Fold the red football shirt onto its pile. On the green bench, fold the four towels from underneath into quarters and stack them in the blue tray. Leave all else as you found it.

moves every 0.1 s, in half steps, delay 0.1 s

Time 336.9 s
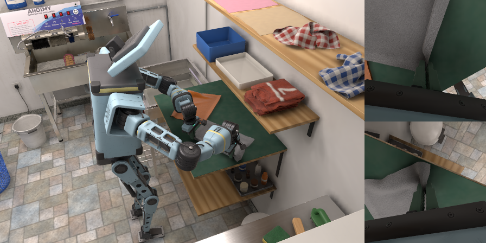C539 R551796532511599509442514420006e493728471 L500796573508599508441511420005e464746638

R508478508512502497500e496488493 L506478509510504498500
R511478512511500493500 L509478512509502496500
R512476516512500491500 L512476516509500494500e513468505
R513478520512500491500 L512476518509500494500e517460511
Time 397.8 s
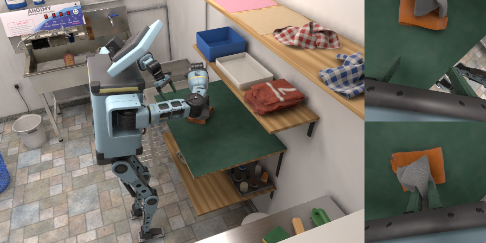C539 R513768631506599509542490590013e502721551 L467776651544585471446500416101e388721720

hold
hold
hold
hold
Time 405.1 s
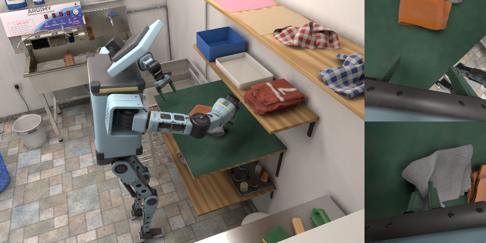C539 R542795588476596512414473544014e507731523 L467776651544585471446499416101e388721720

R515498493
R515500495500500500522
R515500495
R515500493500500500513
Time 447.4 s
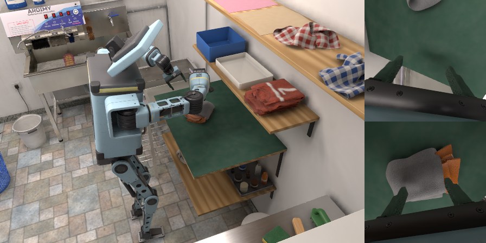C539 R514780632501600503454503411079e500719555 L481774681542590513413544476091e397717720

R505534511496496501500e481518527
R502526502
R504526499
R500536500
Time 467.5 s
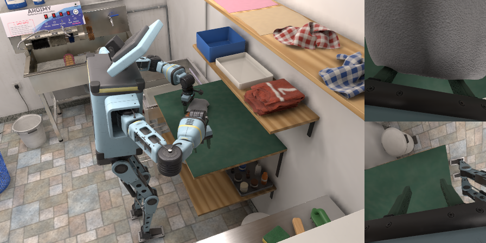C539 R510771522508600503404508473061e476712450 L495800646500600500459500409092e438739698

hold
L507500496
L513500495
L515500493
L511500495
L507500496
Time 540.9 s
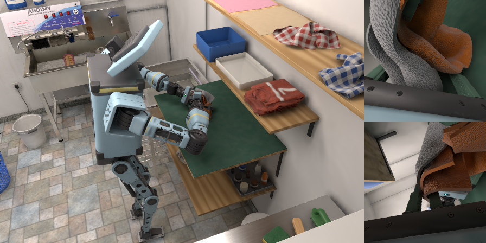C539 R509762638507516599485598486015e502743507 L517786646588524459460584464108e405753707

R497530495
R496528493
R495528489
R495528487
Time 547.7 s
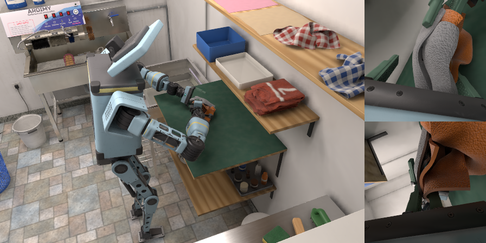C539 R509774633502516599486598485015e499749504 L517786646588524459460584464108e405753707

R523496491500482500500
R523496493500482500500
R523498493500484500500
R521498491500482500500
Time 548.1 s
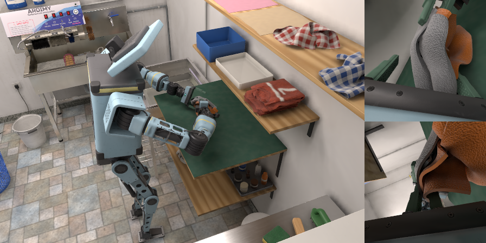C539 R514774631490515598488598483015e503742506 L517786646588524459460584464108e405753707

R520500489500482500500
R523500491500482500500
R523502491500482500500
R523502491500480498500
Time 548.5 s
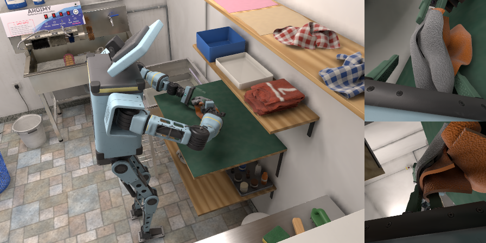C539 R518774629477515596490598482015e505737510 L517786646588524459460584464108e405753707

R520504489500482498500
R517502492500486500500
R513500495500490500500
R506500499500494500500
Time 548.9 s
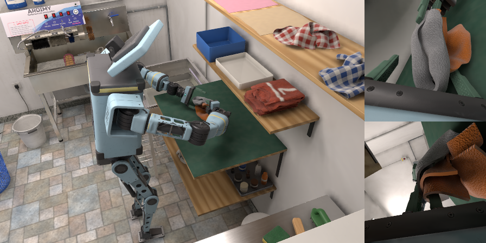C539 R523774627464515592492598481015e506736516 L517786646588524459460584464108e405753707

hold
hold
hold
hold
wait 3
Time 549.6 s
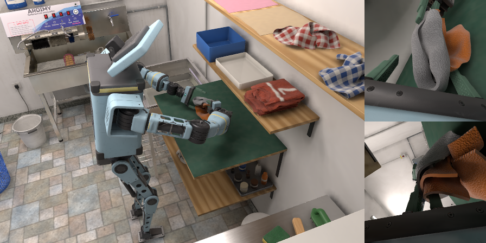C539 R523774627462515591493598481015e506736517 L517786646588524459460584464108e405753707

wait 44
R506498501501498494500 L490498502502500500500
R511498502504496489500 L479498507504502499500
R517498504505494485500 L467496509507502496500
R522504505506492480500 L459496511509502496500
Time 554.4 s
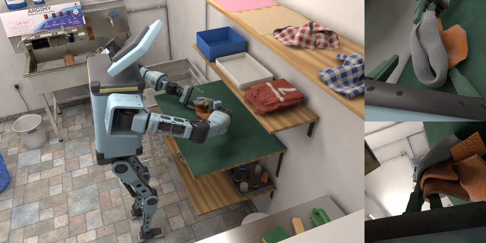C539 R525774627461516591498598482015e506735519 L514785647588524458460585466108e403752708

R522504505505492478500 L455494508513498495500
R519510502503492479500 L456494506517494492500e463488510
R515516501500492482500 L459492499519490492500e471492507
R510520500498492482500 L466492493519488492500
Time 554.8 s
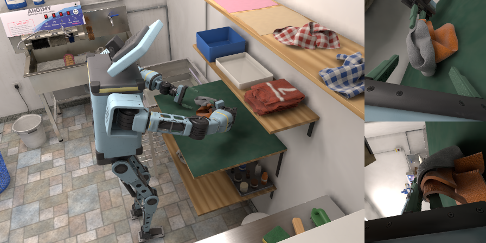C539 R530776628458519589514598485015e505736525 L505784649590524463465590475108e395750710

R505524497495494485500 L478498484520484496500
R501522494492496490500 L489498478516478498500
R494524491490498494500 L499498469514474499500
R488524492489498496500 L505500466514472499500
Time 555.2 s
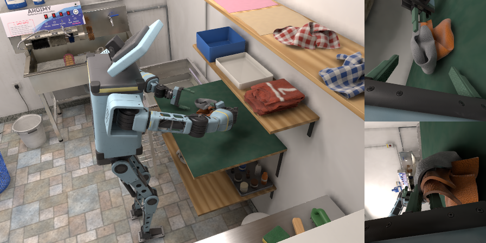C539 R530781627456527586523595482015e505736529 L501783645594525479471594483108e394752709

R486524491487500499500 L506500464513472501500
R484520491488500501497 L507500466513472501500
R481520490488502501500 L507502466512472499500
R481518490486504503500 L506502464512472499500
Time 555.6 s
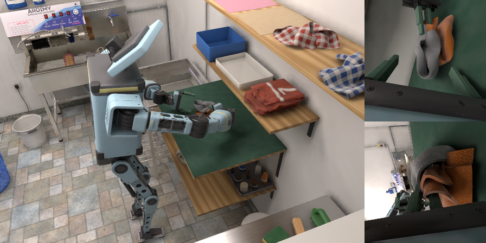C539 R527785625456534583524594474014e506735526 L502783637597526502474596487108e402763700

R479518490487504505500 L506500464515470501500e547552426
R480516492489504505500 L505498466515472501500
R484514491490502502500 L504500472510478500500
R488510494492502502500 L501502479506484501500
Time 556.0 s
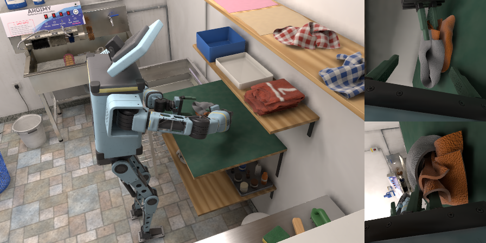C539 R522789623458540581520592465014e506733522 L503783629594525523477597492108e411775684

L502500489504490499500
R498502498
L500500502500500500500
hold
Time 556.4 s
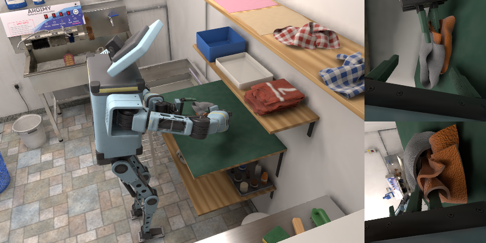C539 R521790623458542581520591463014e507732521 L503783627592524530477597493108e414778677

hold
hold
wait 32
R503500495500500500486
R506500490
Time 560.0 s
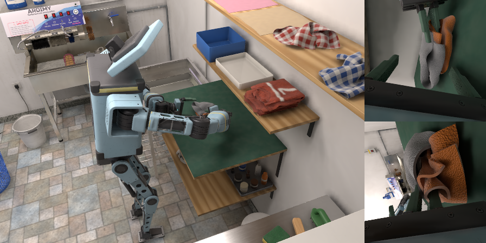C539 R521790623458542581520591463014e507732521 L503783628593524529477597493108e414778678

R506502488
R506502488498500500513
R503498495
R500492500498500500521
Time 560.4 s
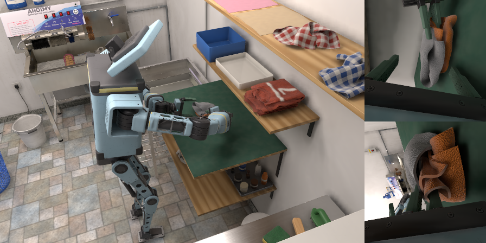C539 R522790620458542581520591463022e507732520 L503783628593524529477597493108e414778678

R497488505
R499490504500500500510
R499490504
R499488504500500500504
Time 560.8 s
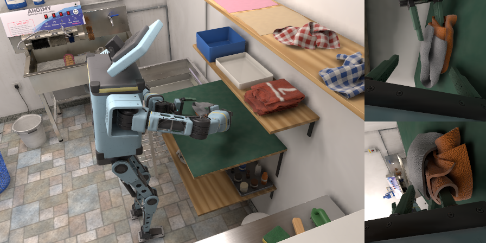C539 R522788621458542580519591463046e507731519 L503783628593524529477597493108e414778678

R499490504
hold
R503496495
R507494486
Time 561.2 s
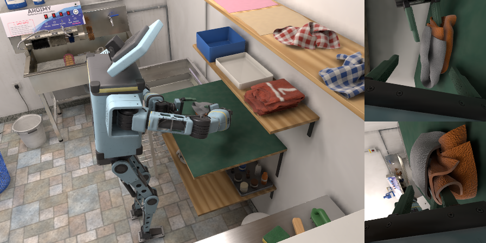C539 R522786622458542580519591463050e507730519 L503783628593524529477597493108e414778678

R511492477
R514490472
R518488469
R519486465
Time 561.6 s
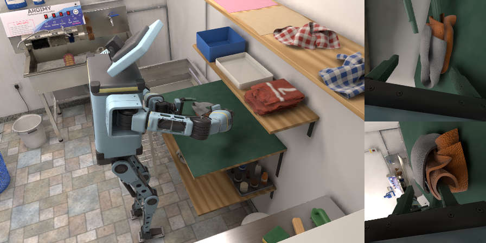C539 R524784617458542580520591463050e508728516 L503783628593524529477597493108e414778678

R520482461
R520482463e503480475
R511490477
L500500500
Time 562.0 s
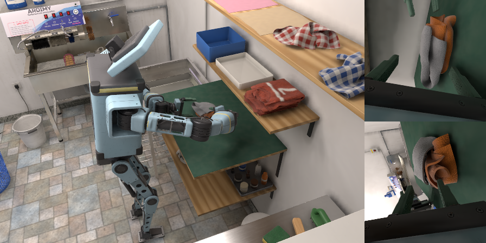C539 R529781609458542580519591463050e508725510 L503783628593524529477597493108e414778678

hold
hold
R500502498495506503500
R499504496490510508500
R499504496485516514500
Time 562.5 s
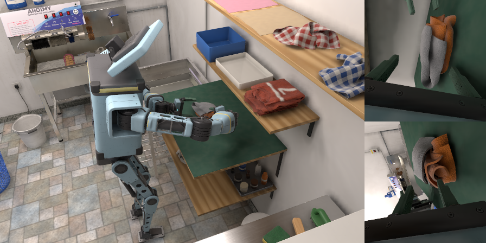C539 R528781608459543580518590461050e508724509 L503783628593524529477597493108e414778677

R497508495481522517500
R496508493479524517500
R496508493479522517500
R496506493479522517500
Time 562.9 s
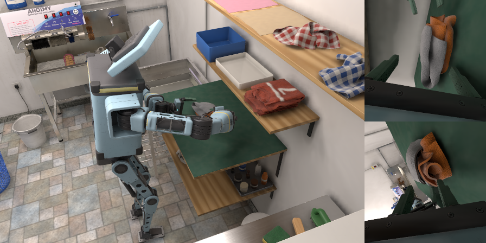C539 R528782607465549580501585448050e509720507 L503783628593524529477597493108e414778677

R496508493478524519497
R496508493478524519500
R494508493479522517500
R494508493479522517500
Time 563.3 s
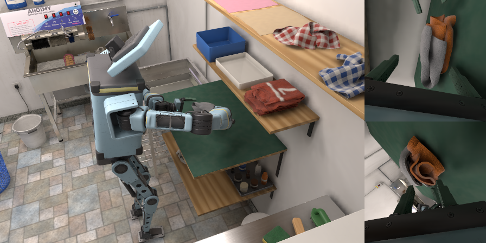C539 R527784606471557577480575437047e509713507 L503783628593524529477597493108e414778677

R496508493479522517500
R494508493477522517500
R494506491478522519500
R494506493480522519500
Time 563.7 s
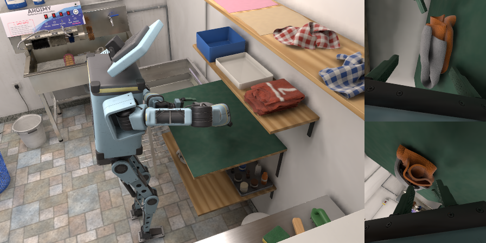C539 R526786604475566571460560431047e510705509 L503783628593524529477597493108e414778677

R494508491479522517500e498472519
R494508491479522517500e498476517
R496508491479524517497e498478517
R494508491477524517500e498480519
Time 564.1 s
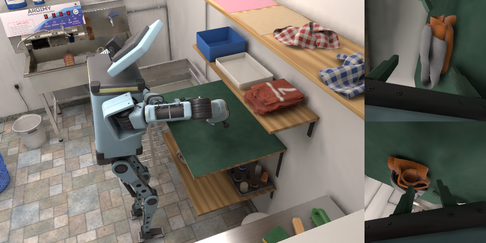C539 R524787602477573564441542431047e509698514 L503783628593524529477597493108e414778677

R492508492478522519500e497482521
R494506491480522519500e497482521
R494506491479522517500e497484521
R494506493483518514500e498490517
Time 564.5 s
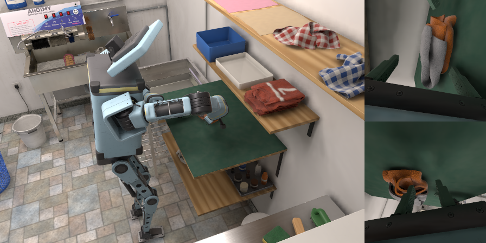C539 R523789600477580555425522438044e509694518 L503783628593524529477597493108e414778677

R496506499488512511500e499498513
R495522513e503524514
R496538530498502502500e506546517
R505534532e506548517
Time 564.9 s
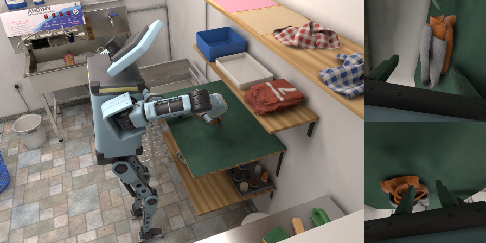C539 R522791600475583550418509444044e509695521 L503783628593524529477597493108e414778677

R510522526e505540513
R509514523e502530510
R502514518e500524510
R498512511e499518504
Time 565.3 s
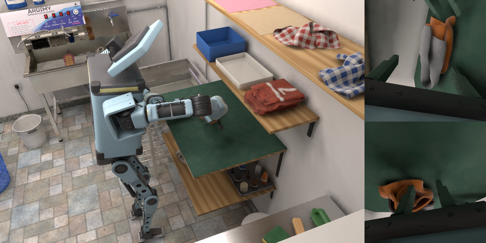C539 R523797606475583550418509444044e510704524 L503783628593524529477597493108e414778677

R499508504e500514500
hold
R500504500
hold
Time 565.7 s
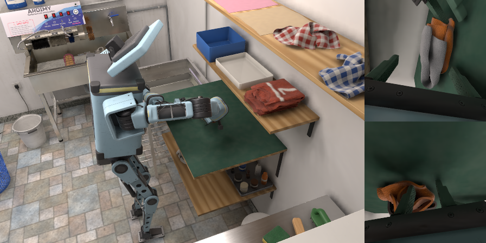C539 R523799608475583550418509444044e510707525 L503783628593524529477597493108e414778677

hold
R500500502495510497500e499486506
R501500506490520492494e497472515
R500500510488524490500
R500502508488524490500e492458537
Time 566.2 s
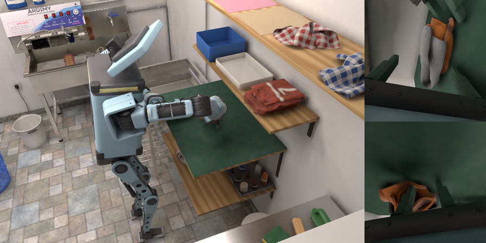C539 R523799608481586548414510450041e510704526 L503783627593524529477597493108e414778677

R501500506490520490494e491464535
R505500505494514491500
R507500505498508492494
R507500503501504494500e497494507
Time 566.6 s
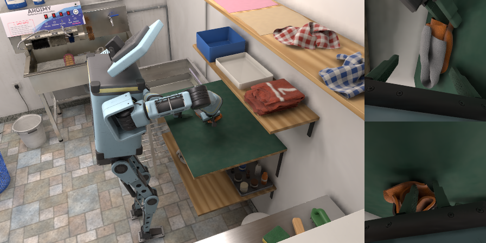C539 R524799610494590543408513462032e508696534 L503783628593524529477597493108e414778677

R507498503503502493494
R507500503503502493500
R505500503503502493494
R505500503503504495500
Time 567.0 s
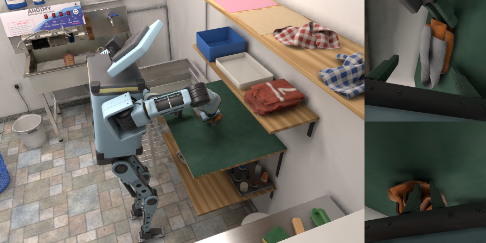C539 R525799610500590544408518464020e507695535 L503783627593524529477597493108e414778677

R505500503502502498496
R505500503
R503500503
hold
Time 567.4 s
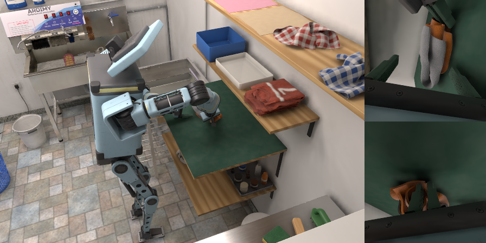C539 R526799611503589545408520466010e507694536 L503783628593524529477597493108e414778677

hold
R500502500500500500497
hold
R498502500500500500497
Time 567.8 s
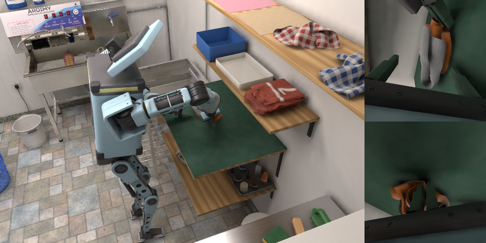C539 R527799611503589546408520466006e507694536 L503783628593524529477597493108e414778677

hold
hold
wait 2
R498502500498500500504
hold
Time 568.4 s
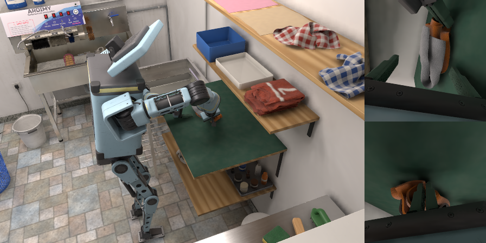C539 R527799611503589546408521466005e506693537 L503783628593524529477597493108e414778677

hold
hold
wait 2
R496498499505500503500
R495492497510500506500
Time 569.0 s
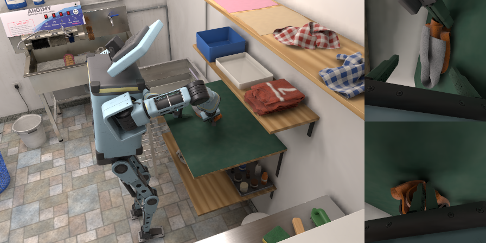C539 R527799611503589545408521466005e506693537 L503783628593524529477597493108e414778677

R493486495514500507500
R492482494516500509500
R490482494516500509500
R490480494516500509500
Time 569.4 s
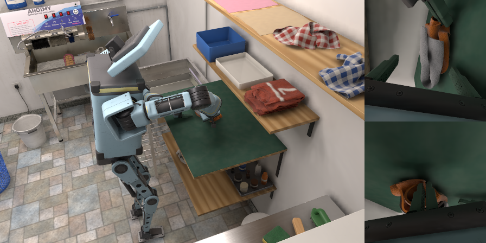C539 R525796610499585553407519468005e509696528 L503783628593524529477597493108e414778677

R491480496516500509500
R490480494514500509500
R493484495512500508500
R497486497509500504500
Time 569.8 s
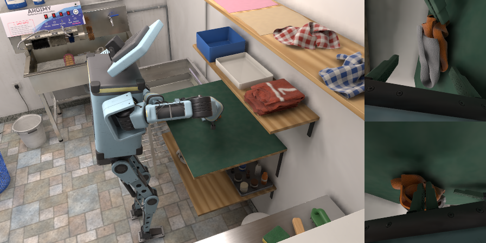C539 R523792609494578562406517470005e510701517 L503783628593524529477597493108e414778677

R498494498505500503500
hold
hold
hold
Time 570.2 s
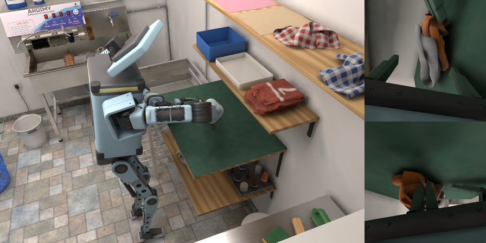C539 R522790609492575566406516470005e510703513 L503783628593524529477597493108e414778677

R498496498504500499500 L499500496
R494490499505500497500 L499502494
R491486498509500496500 L500504490
R489482498511500495500 L499504488502500498500
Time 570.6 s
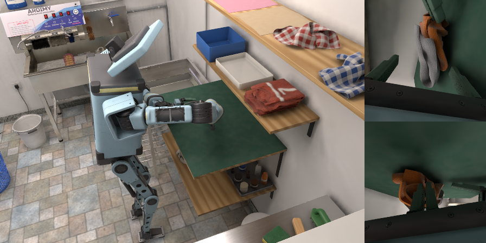C539 R522789609493573568406518471005e510703512 L503783627593524529477597493108e414778677

R489482496513500495500 L497504486
R489478496513500493500 L496502484500500498500
R487478497513500493500 L499502486500500498500
R489478498513498493500 L499504488502500498500
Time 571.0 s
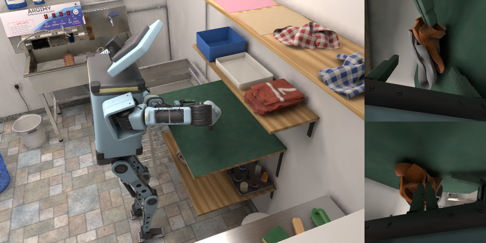C539 R519784608496567574407525473005e509702507 L503784624593522529479597493108e414779675

R491484498511498495500 L500504490502500498500
R493488497509500496500 L498502490
hold
hold
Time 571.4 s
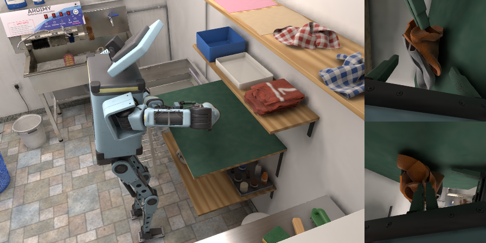C539 R517781608498561579408530474005e509703503 L503785621593521529480598494108e414780672

hold
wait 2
L502500500
R502502498502500498500 L503498497
R503504493501500496500 L507498494
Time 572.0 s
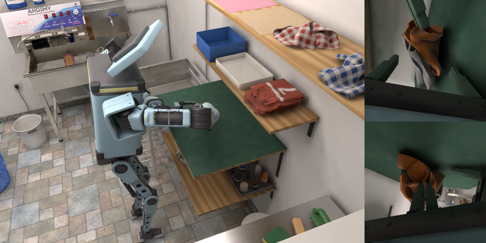C539 R517781608498561579408530474005e509703502 L503785621593521529480598494108e414780672

R502506489503500493500 L514498491
R501506487504500491500 L522498489
R503510485504500491500 L529498491
R503510485506500488500 L534500496
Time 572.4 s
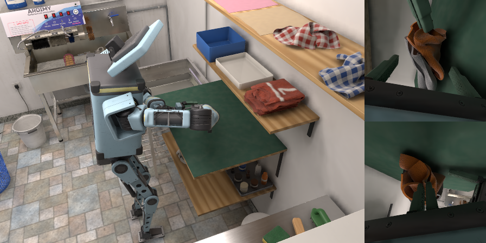C539 R518783606501560580410536475005e508703501 L506784619593521530480598494108e417781670

R503508485505500487500 L537500502e526490496
R503506485505500487500 L538500506
R501504487505500487500 L537500508
R500506490507500486500 L533500509
